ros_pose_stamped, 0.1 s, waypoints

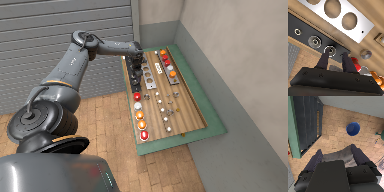R 362 -336 267, 0 0 -100, 0 -100 0, 94. L 475 550 107, 1 1 -100, 2 -100 -1, 42. Base. Head 55 61. Camera 197 54 831, 27 40 -87, 82 -57 0
right_pose: {position: {x: 0.3622, y: -0.3364, z: 0.2672}, orientation: {x: -1.000, y: 0.000, z: 0.000, w: 0.000}}
right_gripper: {position: 0.0940}
left_pose: {position: {x: 0.4751, y: 0.5500, z: 0.1072}, orientation: {x: -1.000, y: -0.008, z: -0.003, w: 0.003}}
left_gripper: {position: 0.0420}
base: {forward: 0.0000, left: 0.0000, turn_left: 0.000}
head: {pan: 0.968, tilt: 1.065}

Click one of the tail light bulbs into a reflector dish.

right_pose: {position: {x: 0.3629, y: -0.3365, z: 0.2676}, orientation: {x: -1.000, y: 0.000, z: 0.000, w: 0.000}}
left_pose: {position: {x: 0.4727, y: 0.5211, z: 0.1074}, orientation: {x: -1.000, y: -0.008, z: -0.004, w: 0.009}}
head: {pan: 0.958, tilt: 1.065}
